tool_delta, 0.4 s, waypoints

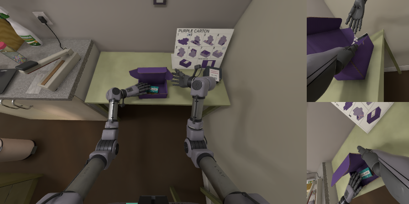R 90 514 396, -98 16 14, 21 69 69, 31, tips 56 104 74, 30 143 97, 5 156 99, -20 144 98, -44 122 86. L -98 719 375, 42 90 14, -77 43 -47, 29, tips 55 -104 74, 30 -144 97, 5 -153 102, -20 -144 97, -44 -121 86. Base. Head 0 66. Camera 1511, 0 91 41, 100 0 0

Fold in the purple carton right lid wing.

R490485525501500500498t500500500i500499500m500496505r501500500l500500500 L502504505499500500501t501501501i500500500r500500500l500499499 B500500500
